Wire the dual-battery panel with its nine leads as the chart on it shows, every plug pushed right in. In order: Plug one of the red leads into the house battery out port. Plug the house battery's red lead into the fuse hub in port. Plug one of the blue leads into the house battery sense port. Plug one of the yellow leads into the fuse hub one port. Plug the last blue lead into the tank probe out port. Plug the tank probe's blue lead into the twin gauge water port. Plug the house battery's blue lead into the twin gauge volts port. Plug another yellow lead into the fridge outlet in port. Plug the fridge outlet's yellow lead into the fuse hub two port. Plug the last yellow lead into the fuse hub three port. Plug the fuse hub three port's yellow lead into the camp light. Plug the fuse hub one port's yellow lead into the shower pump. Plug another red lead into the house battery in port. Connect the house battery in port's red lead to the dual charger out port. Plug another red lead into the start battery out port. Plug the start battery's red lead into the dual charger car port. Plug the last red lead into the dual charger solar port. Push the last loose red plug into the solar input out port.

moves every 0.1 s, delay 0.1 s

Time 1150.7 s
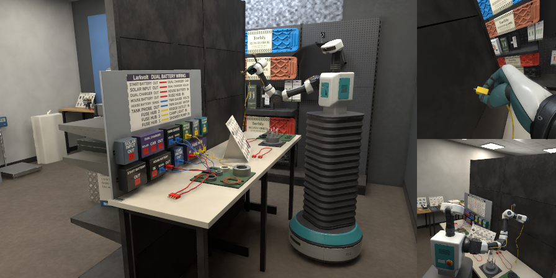C513 R581503940420547537536488593005t517532624i516557626m507545563r490543556l478542551e646558898

R503457499492508509500
R501470497493507507500
R500483498495505505500
R501492499
hold
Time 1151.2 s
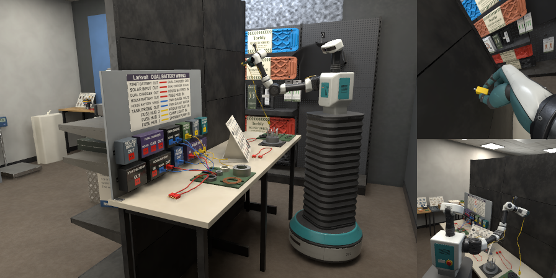C513 R581487940419541541546503589005t517532624i516557626m507545563r490543556l478542551e639541888

hold
hold
hold
hold
R502498498
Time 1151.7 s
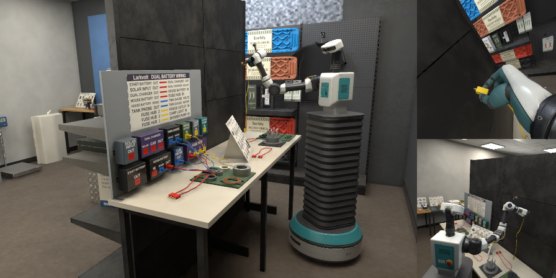C513 R581487940418541541546503589005t517532624i516557626m507545563r490543556l478542551e638541888

R503498498
hold
hold
hold
hold
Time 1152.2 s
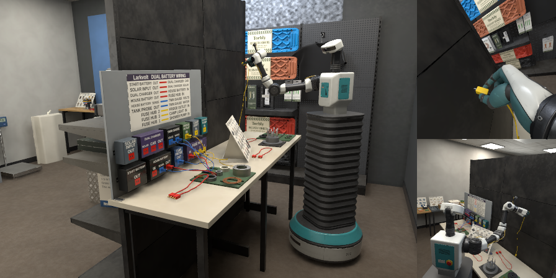C513 R581487940418541541546503589005t517531624i516557626m507545563r490543556l478542551e638541888

hold
hold
hold
hold
hold
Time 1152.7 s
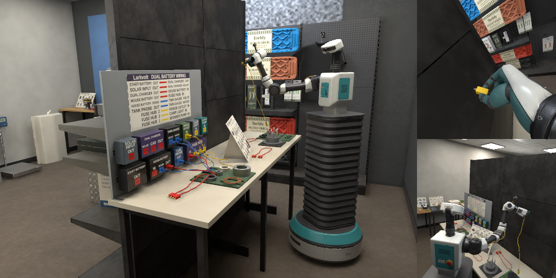C513 R581487940418541541546503589005t517532624i516557626m507545563r490543556l478542551e638541888

hold
hold
hold
hold
hold
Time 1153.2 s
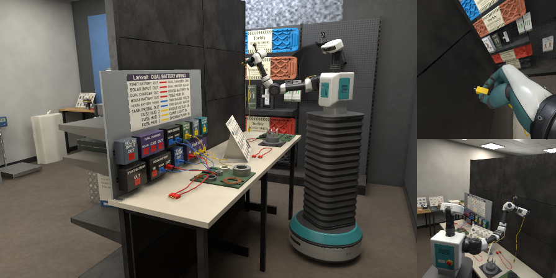C513 R581487940418541541546503589005t517532624i516557626m507545563r490543556l478542551e638541888

hold
hold
hold
hold
hold
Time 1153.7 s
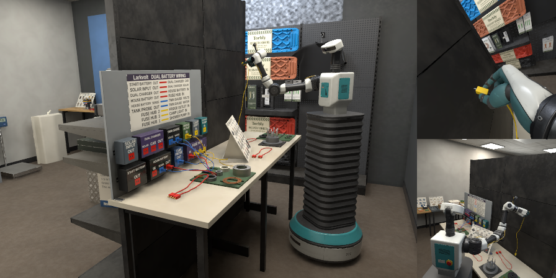C513 R581487940418541541546503589005t517531624i516557626m507545563r490543556l478542551e638541888

hold
hold
hold
hold
hold
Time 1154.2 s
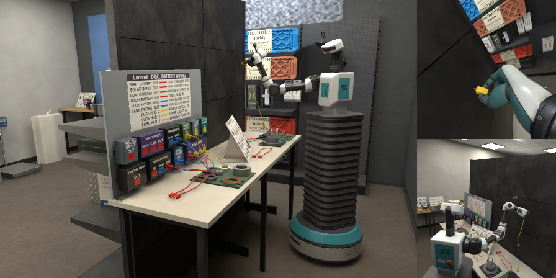C513 R581487940418541541546503589005t517532624i516557626m507545563r490543556l478542551e638541888

Rt500513496
hold
hold
hold
hold
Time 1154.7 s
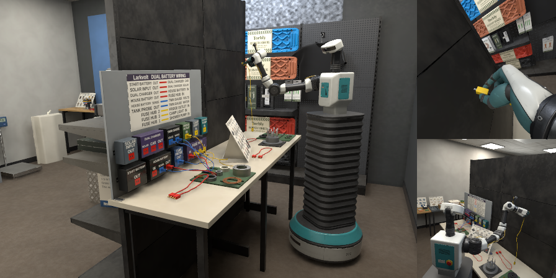C513 R581487940418541541546503589005t516532624i516557626m507545563r490543556l478542551e638541888

hold
hold
hold
hold
hold
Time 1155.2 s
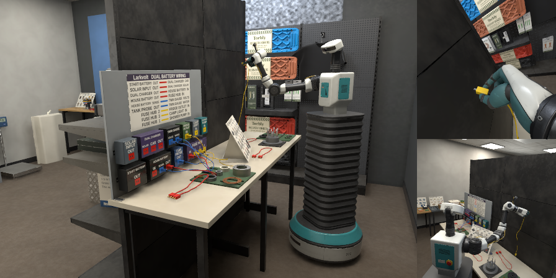C513 R581487940418541541546503589005t516532624i516557626m507545563r490543556l478542551e638541888

hold
hold
hold
hold
hold
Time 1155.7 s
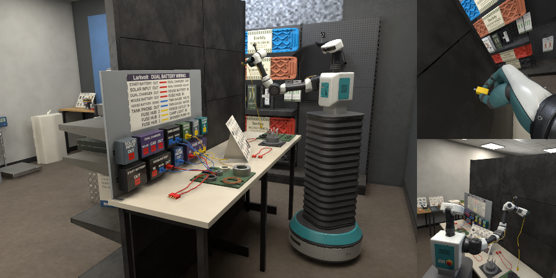C513 R581487940418541541546503589005t516532624i516557626m507545563r490543556l478542551e638541888

hold
hold
hold
hold
hold
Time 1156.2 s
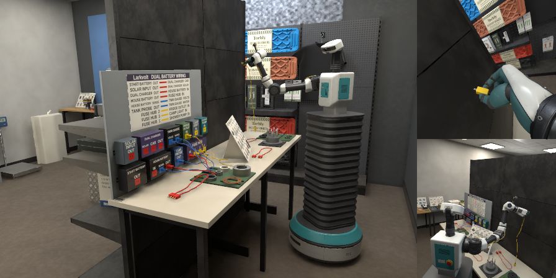C513 R581487940418541541546503589005t516532624i516557626m507545563r490543556l478542551e638541888

hold
hold
hold
Rt502512496i501488496
hold
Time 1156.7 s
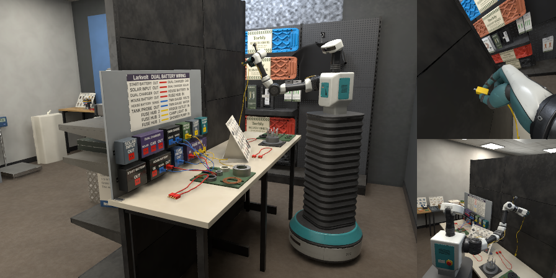C513 R581487940418541541546503589005t516532624i516557626m507545563r490543556l478542551e638541888

R503496497
R505493494
R509490491501500499500
R512487487
R515484484501501498500
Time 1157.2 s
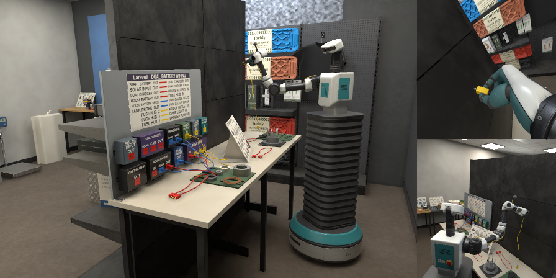C513 R583485938419541541546502589004t517532624i516558626m507545563r490543556l478542551e638540887

R517481482501501498500
R520478479
R523476476502500499500
R527473473
R530471470502499499500
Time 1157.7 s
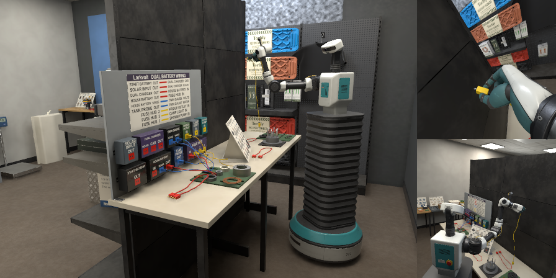C513 R592476928420542543547499588004t517532624i516558626m507545563r490543556l478542551e636534879

R532469469503499499500
R533469468503498499500t501513497i503486495
R533471469503498499500t500511497i502487495
R532474472503498498500t501514496i503484494
R529478475t501517494i503482493
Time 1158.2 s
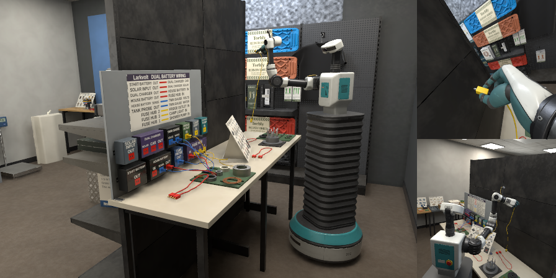C513 R607462914420542543544494589004t517532624i516558626m507545563r490543556l478542551e636523865

R526480478502498499500t501515495i503484494
R522483481502498499500t501513496i502486495
R519486484502498499500t501511497i501487496
R516489486
R514491489501499500500i501487495
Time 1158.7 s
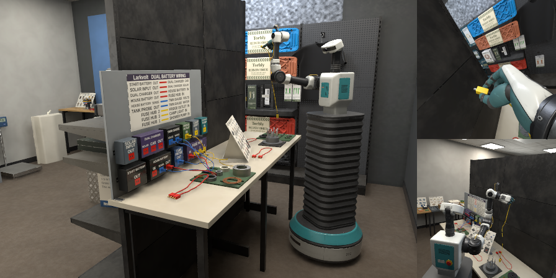C513 R618455905420542542542490590004t517532624i516558626m507545563r490543556l478542551e638515854

R510493492501499500500
hold
hold
hold
hold
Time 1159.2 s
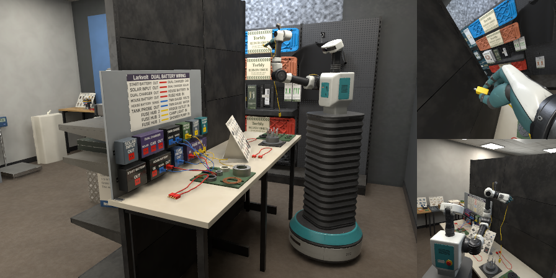C513 R621453902419542541541489591005t517532624i516557626m507545563r490543556l478542551e639513851

hold
hold
hold
hold
hold
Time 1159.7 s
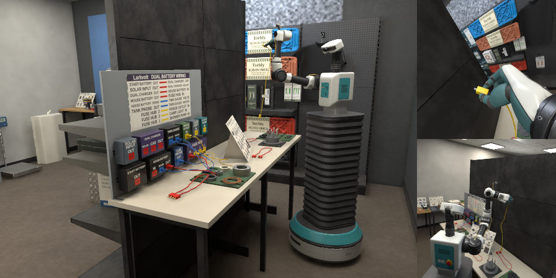C513 R621453902419542541541489591005t517532624i516557626m507545563r490543556l478542551e639513851

B502502500
B506507500
B510512500
B514517500
B518522500
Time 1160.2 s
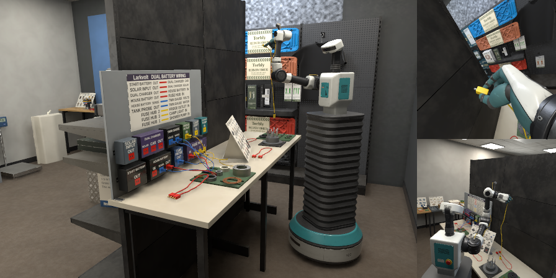C513 R620453899419542541541489591005t517532624i516557626m507545563r490543556l478542551e638513848

B522526500
B526530500
B530534501
B533538501
Rt500513496i502488496 B535541500
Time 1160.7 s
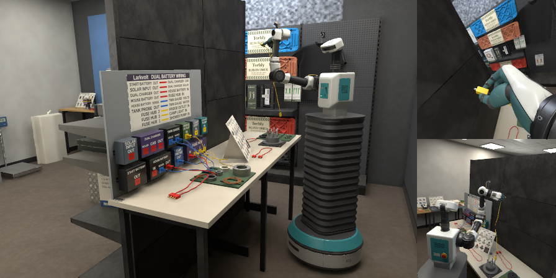C513 R611453880419542541540489591005t517532624i516557626m507545563r490543556l478542551e630513830

B538545500
B541549500
B543550501
B545552501
B546554501
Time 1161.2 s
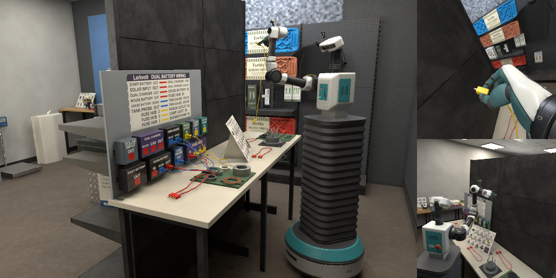C513 R599453849419542541540489591005t516532624i516558626m507545563r490543556l478542551e618513801

B547555500
B549557500
B550558500
B549558501
B549558501
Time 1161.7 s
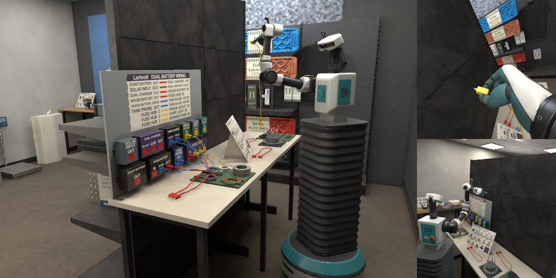C513 R583453813419542541540489591005t516532624i516558626m507545563r490543556l478542551e603513765

B548557501
B547555500
B546554500
B545552500
B543550501
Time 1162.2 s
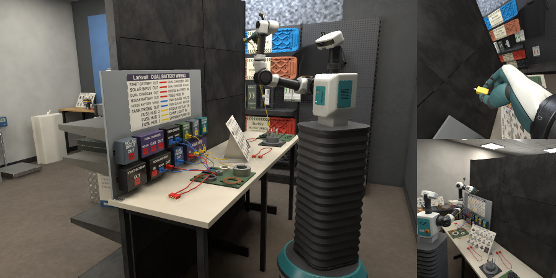C513 R568453777419542541540489591005t516532624i516558626m507545563r490543556l478542551e587513729

B540548501
B538545500
B535541500
B532537500
B528533501
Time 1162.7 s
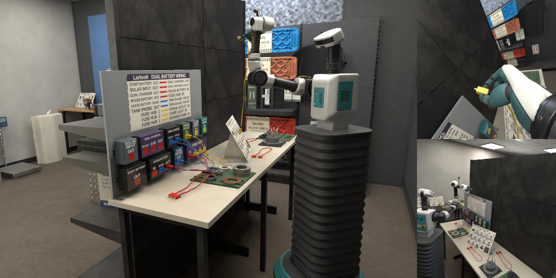C513 R556453747419542541540489591005t516532624i516558626m507545563r490543556l478542551e575513699

B525529500
B522525500
B518521500
B514516500
B510512500
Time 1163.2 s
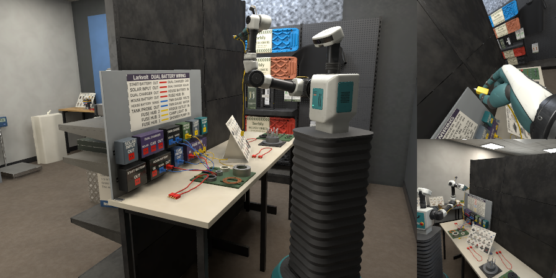C513 R548453730419542541540489591005t516532624i516558626m507545563r490543556l478542551e567513681

B506507500
hold
hold
hold
hold
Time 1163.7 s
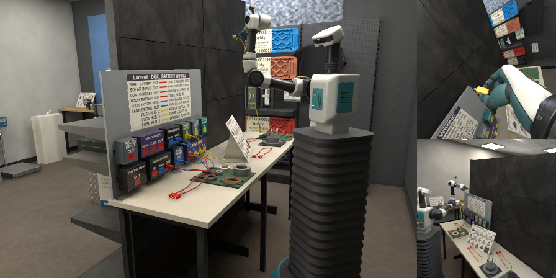C513 R548453728419542541540489591005t516532624i516558626m507545563r490543556l478542551e566513677

hold
hold
R501499497
R502503500e499505503
R503510501e499512503
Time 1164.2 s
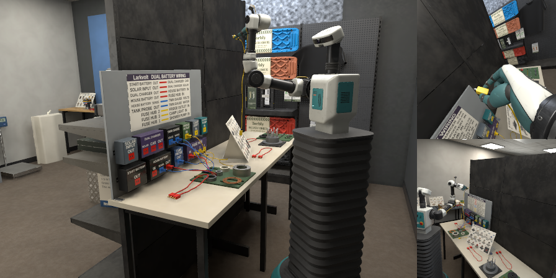C513 R547453727419542541540489591005t516532624i516558626m507545563r490543556l478542551e566513677

R502519500e499521502
R501525499e498527501
R501526498e498528501
R501524498e498526501
R502523498e498525501
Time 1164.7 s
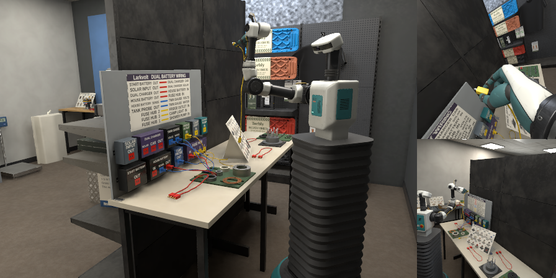C513 R547465728419542541540489591005t516532624i516558626m507545563r490543556l478542551e565523677

R502523499e498524501
R502522499e497524501
R502523499e497524501
R502521499e497523501
R502521499e497522501
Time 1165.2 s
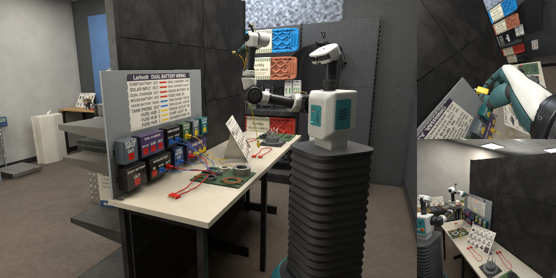C513 R547477728419542541540489591005t516532624i516558626m507545563r490543556l478542551e564536677

R503517499e497518501
R504510499e498513501
hold
hold
hold
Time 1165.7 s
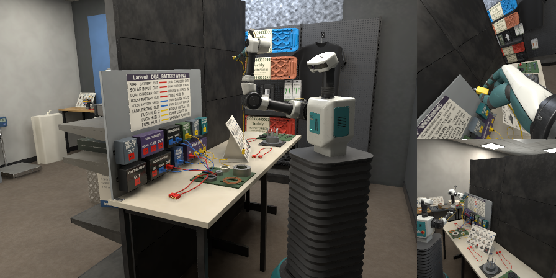C513 R547483728419542541540489591005t516532624i516558626m507545563r490543556l478542551e563543676

R502500499t502512497
hold
hold
hold
hold
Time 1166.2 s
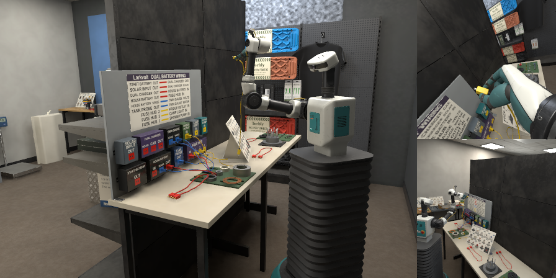C513 R547483728419542541540489591005t516532624i516558626m507545563r490543556l478542551e563543676

hold
hold
hold
hold
hold
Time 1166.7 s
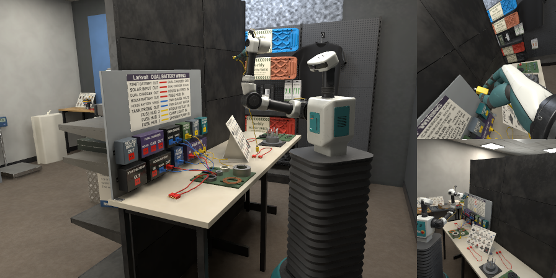C513 R547483728419542541540489591005t516532624i516558626m507545563r490543556l478542551e563543676

hold
hold
hold
hold
hold
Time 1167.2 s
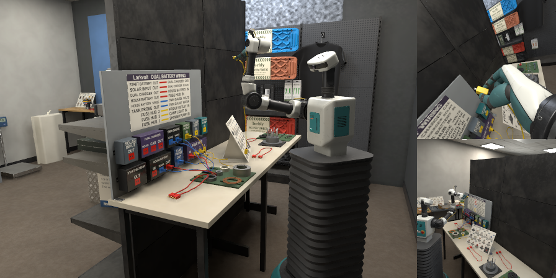C513 R547483728419542541540489591005t517532624i516558626m507545563r490543556l478542551e563543676

hold
hold
hold
hold
hold
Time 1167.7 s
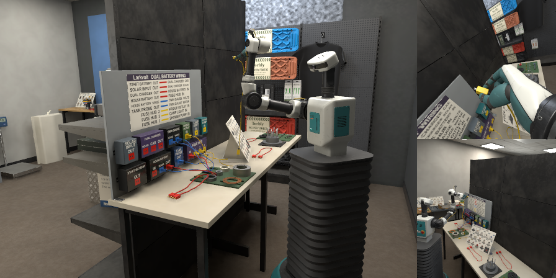C513 R547483728419542541540489591005t517532624i516558626m507545563r490543556l478542551e563543676

hold
hold
hold
hold
Rt500512496
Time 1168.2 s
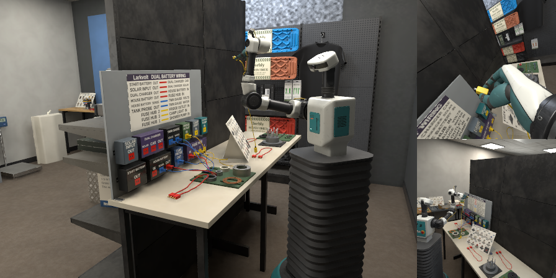C513 R547483728419542541540489591005t517532624i516558626m507545563r490543556l478542551e563543676

hold
hold
hold
hold
hold
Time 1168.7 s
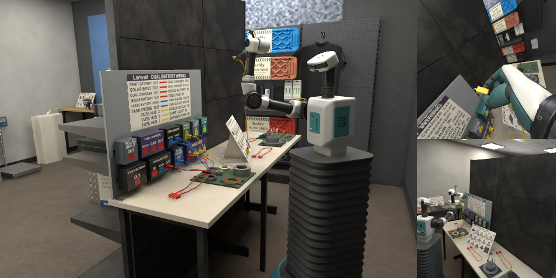C513 R547483728419542541540489591005t516532624i516558626m507545563r490543556l478542551e563543676

hold
hold
hold
hold
hold
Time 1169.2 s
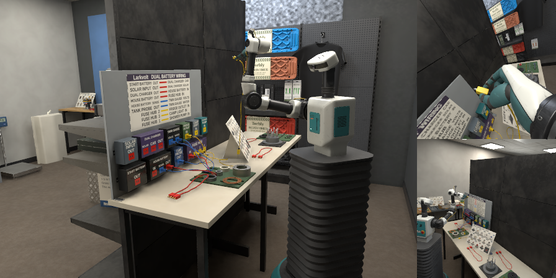C513 R547483728419542541540489591005t516532624i516558626m507545563r490543556l478542551e563543676

hold
hold
hold
R505499498500502500500
R509500497500505500500
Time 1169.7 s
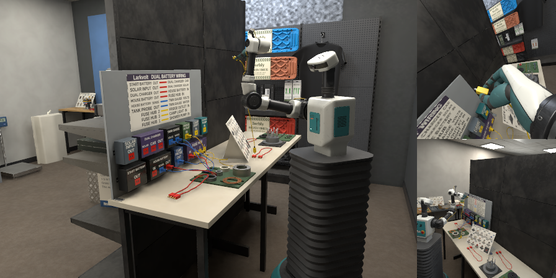C513 R547483728419542541540489591005t516532624i516558626m507545563r490543556l478542551e563543676

R514501495499507501500
R518501493499509501500
R522502491499511501500
R525503490499514500500
R527505488498516501500
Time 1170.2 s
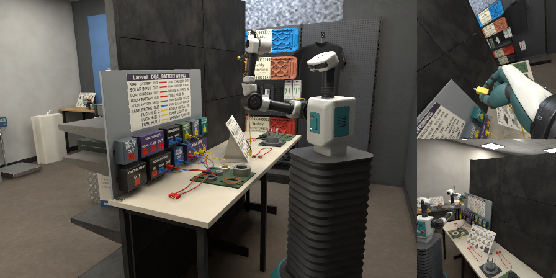C513 R555485726425542551553491584005t516532624i516558626m507545563r490543556l478542551e564544673

R529505487498518501500t502514495i503484494
R528506487499518500500t501517495i503482493
R526506488500518500500t502520493i504479491
R520507490500516500500t502522492i504477490
R516507492500514499500t503525490i505475488
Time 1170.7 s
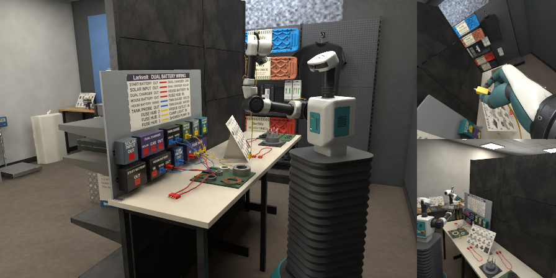C513 R568488721443542570575492566004t516532624i516557626m507545563r490543556l478542551e564547669

R510507494501512499500t503526490i505474488
R506507496501510498500t502522492i504477490
R500508498501508498500t501514495i502484494
R494510501501506497500t501511497i502488496
R488512505502504496500
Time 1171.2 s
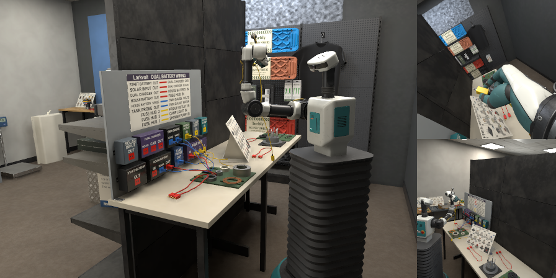C513 R571492720457542580585490551004t516532624i516557626m507545563r490543556l478542551e563552670

R482513508502503495500
R477515510503501494500
R473516513503499493500
R468519516503497492500
R464522520503496492500
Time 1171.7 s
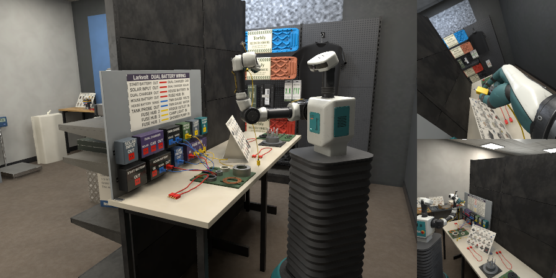C513 R560500725463542583585479549005t516531624i516557626m507545563r490543556l478542551e561563677

R459525523504495491500
R455528526505493491500
R454529527504492491500t502515495i503485494
R455530527503491491500t502518494i503482493
R456530526502489492500t502520493i504480492
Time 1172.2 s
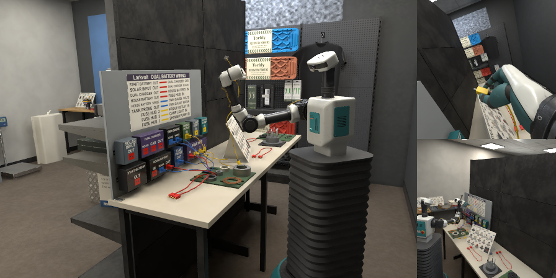C513 R538514737461543582575463555004t516532624i516557626m507545563r490543556l478542551e562577690

R457531525502488492500t502523492i504478490
R457533525500487493500t502525490i502475488
R458535525498487493500t505526490i498474487
R461537523496487493500t508526490
R463540521494487493500i504475488
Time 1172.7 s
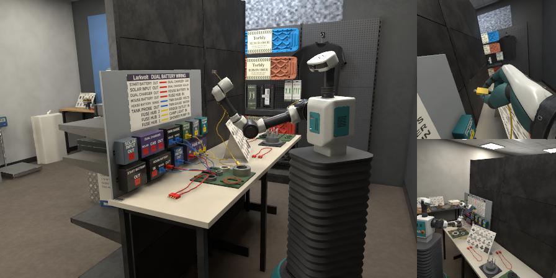C513 R516532749452548573558454568004t514532624i516557626m507545563r490543556l478542551e565588701

R468546517491488493500
R474550513489490493500
R480554506488493492500t501527489
R485556500488495492500
R489558496487495492500
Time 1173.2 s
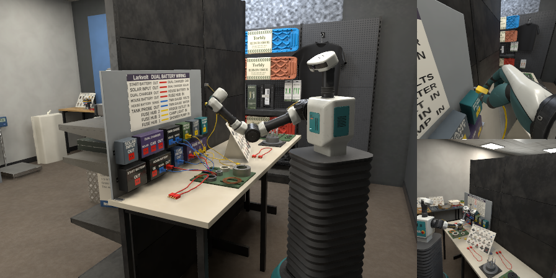C513 R501558756448565556540460583004t519532624i516557625m507545563r490543556l478542551e569595709

R491558496488496492500
R493559498488497493500
R494559500489497495500
R495560504489498497500t500523491i504478490
R497560509490499499500t500525490i505476489
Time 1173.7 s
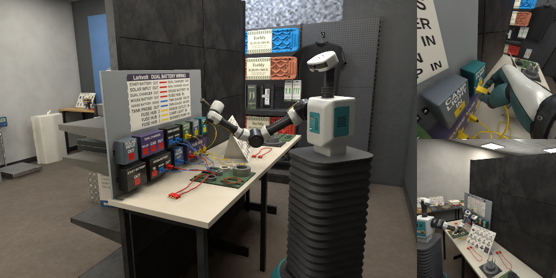C513 R497588754454580539531473591004t518532624i516557625m507545563r490543556l478542551e575604712

R500559514491501501500t500526489i504475488
R505558519492503503500t500523491i504478490
R509556522492506505500t501525490i505476489
R513554523492507506500t501526490i504474488
R515550522492507505500t501523492i504477490
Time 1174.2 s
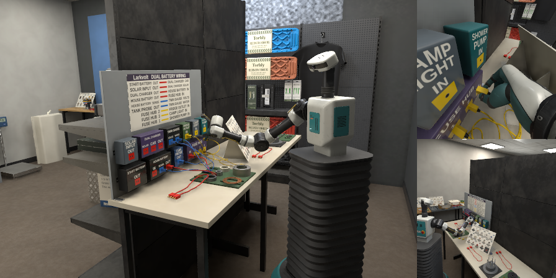C513 R498618763452583529536488593004t517532624i516557626m507545563r490543556l478542551e585613720

R515543520493507505500t501525490i505475488
R512531516495506504500t502526490i504474487
R509521510496504503500t502522491i503477489
R506510505498502502500t502514495i503484494
R503502501499501501500t501511497i502488496
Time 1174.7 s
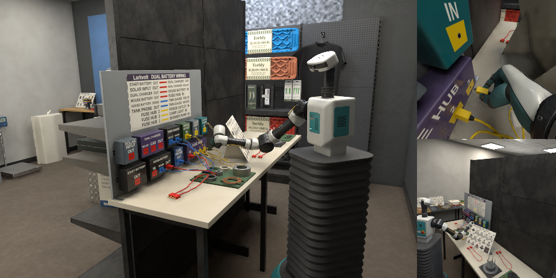C513 R503636771449582526545500589004t516532624i516557626m507545563r490543556l478542551e593617729

hold
R501498499
hold
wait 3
R500498499
hold
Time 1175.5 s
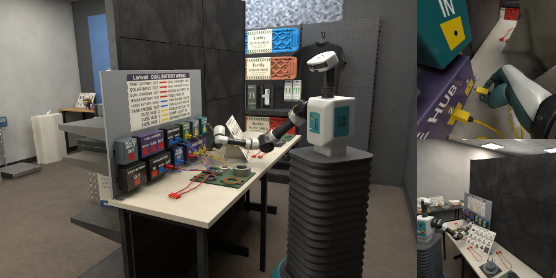C513 R503636771449582526546500589005t516532624i516557626m507545563r490543556l478542551e594617729

hold
hold
R500496501
R499495502
R497495502500501499500
R497496502
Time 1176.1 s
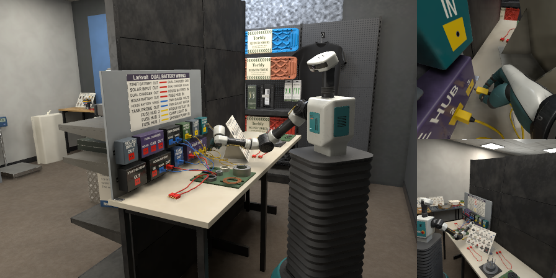C513 R502636771449582526546500589005t516532624i516557626m507545563r490543556l478542551e593616729

R498497501
R499497501
R499498501
R499498501
R499498500
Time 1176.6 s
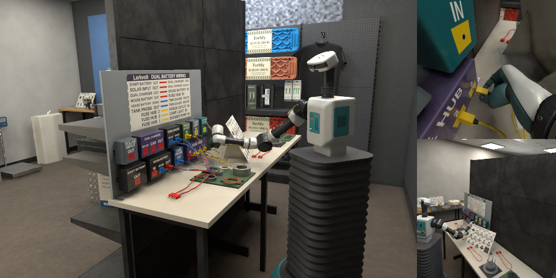C513 R501635772450583526546500589005t516532624i516557626m507545563r490543556l478542551e591615728

R499498500
R499498500
R499498501
R499497501t503512496
Rt503515495i502485494
